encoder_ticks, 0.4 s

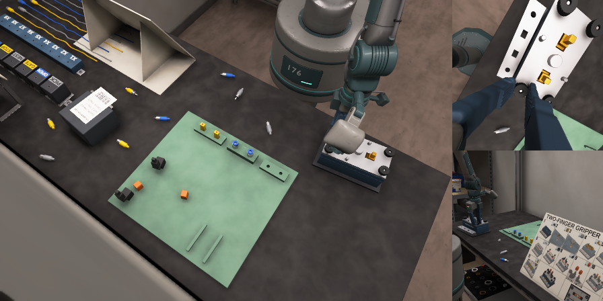R joints -29 22 131 -4 19 107, 409 203 83, 13 5 -99, 96 26 13, 24. Torso joints 220. Base. Camera 948 195 810, -41 -27 -87, -53 85 -1
1719,2301,3538,2006,2265,3268,24,220,0,0,2048

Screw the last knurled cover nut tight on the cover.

1712,2302,3537,1949,2271,3454,0,220,0,0,2048
